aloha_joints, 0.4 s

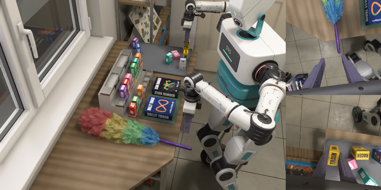R joints 104 135 -103 118 -100 91 10, 135 -577 90, 0 0 -100, 44 90 0, 27. L joints 99 54 -90 117 98 -94 37, 397 222 197, 0 0 -100, -45 -89 0, 50. Torso joints 354. Base. Camera 784 1121 1255, -15 -72 -67, -98 21 -1
[1.730, 0.948, -1.563, 2.047, 1.716, -1.646, 0.638, 0.39, 1.812, 2.350, -1.806, 2.052, -1.750, 1.596, 0.177, 0.21, 0.354, 0.000, 0.000, 0.000]

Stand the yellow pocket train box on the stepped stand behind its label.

[1.725, 0.949, -1.566, 2.049, 1.710, -1.641, 0.639, 0.39, 1.715, 2.327, -1.591, 2.066, -1.618, 1.695, 0.194, 0.19, 0.357, 0.000, 0.000, 0.000]
